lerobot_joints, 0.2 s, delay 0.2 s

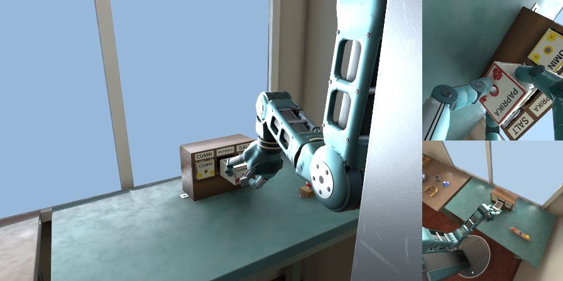R joints -8 -1 110 1 -103 -15, 471 87 97, 67 29 -69, 63 28 72, 41, tips 0 -9 153, 33 19 155, -34 19 155. Torso joints 783. Base. Camera -251 217 430, 95 -6 -30, -7 -100 -4
{"j1.pos": -8.2, "j2.pos": -1.5, "j3.pos": 110.5, "j4.pos": 1.5, "j5.pos": -102.8, "j6.pos": -14.9, "grip.pos": 28, "thumb_x.pos": 0.0, "thumb_y.pos": -9.5, "thumb_z.pos": 153.1, "index_x.pos": 33.2, "index_y.pos": 19.2, "index_z.pos": 155.1, "middle_x.pos": -33.5, "middle_y.pos": 19.4, "middle_z.pos": 154.9, "t1.pos": 782.6, "forward.pos": 0.0, "left.pos": 0.0, "turn_left.pos": 0.0}

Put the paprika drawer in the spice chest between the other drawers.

{"j1.pos": -9.3, "j2.pos": 2.0, "j3.pos": 105.8, "j4.pos": 2.0, "j5.pos": -99.7, "j6.pos": -13.7, "grip.pos": 18, "thumb_x.pos": 0.0, "thumb_y.pos": -9.2, "thumb_z.pos": 153.3, "index_x.pos": 20.5, "index_y.pos": 11.7, "index_z.pos": 152.1, "middle_x.pos": -20.9, "middle_y.pos": 12.4, "middle_z.pos": 152.0, "t1.pos": 782.7, "forward.pos": 0.0, "left.pos": 0.0, "turn_left.pos": 0.0}
